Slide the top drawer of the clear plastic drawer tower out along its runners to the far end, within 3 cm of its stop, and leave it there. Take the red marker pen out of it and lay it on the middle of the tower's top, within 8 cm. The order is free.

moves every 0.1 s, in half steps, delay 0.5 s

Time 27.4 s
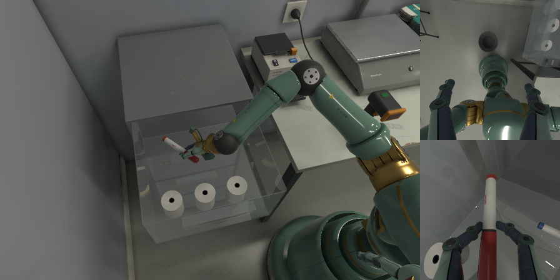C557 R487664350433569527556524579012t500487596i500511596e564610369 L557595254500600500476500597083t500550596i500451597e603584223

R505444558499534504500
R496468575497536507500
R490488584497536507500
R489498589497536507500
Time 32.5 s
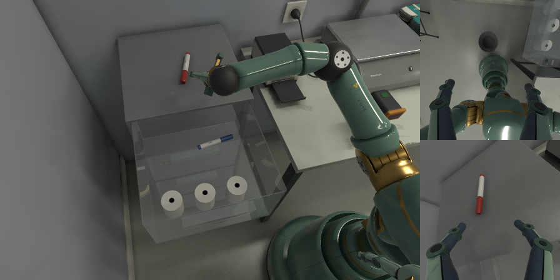C557 R498631387472565570592539501060t500464597i500535597e573600369 L557595254500600500476500597083t500550596i500451597e603584223

done
